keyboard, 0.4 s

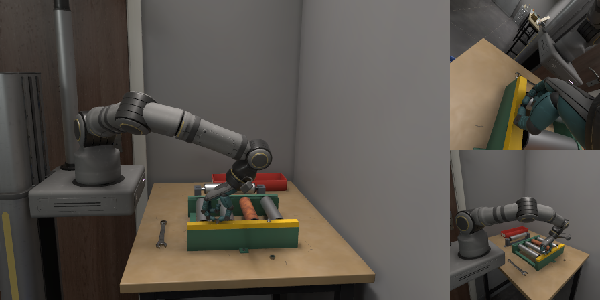R -19 388 907, 1 100 0, -96 1 29, 3, tips 15 27 91, 15 48 93, 5 37 58. Base. Camera 465, 0 21 98, 100 -1 0

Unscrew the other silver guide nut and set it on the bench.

> r1 s2 q50 x3 middle 0 0 -1
